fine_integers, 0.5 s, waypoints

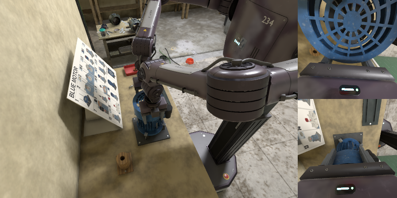R 467 -167 212, 1 0 -100, -100 0 -1, 71. L 467 -8 212, -1 0 -100, -100 0 1, 71. Base. Camera 570 388 821, -14 -65 -75, -97 24 -3
46723,-16721,21202,-22183,22234,-116,7081,46672,-832,21182,22174,-22165,-179,7066,0,0,0

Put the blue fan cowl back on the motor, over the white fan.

46534,-15719,18893,-22147,22187,-27,7013,46503,-1767,18879,22256,-22140,-33,6980,-3,-15,-3
